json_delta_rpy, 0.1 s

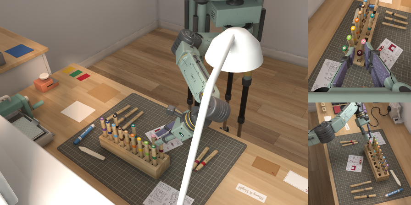R 710 -413 158, -31 -64 -71, -90 44 0, 24. Camera 1405 -459 871, -78 4 -62, 10 99 -7

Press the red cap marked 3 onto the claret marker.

{"arm": {"position": {"x": 0.0, "y": 0.0, "z": 4.4}}}
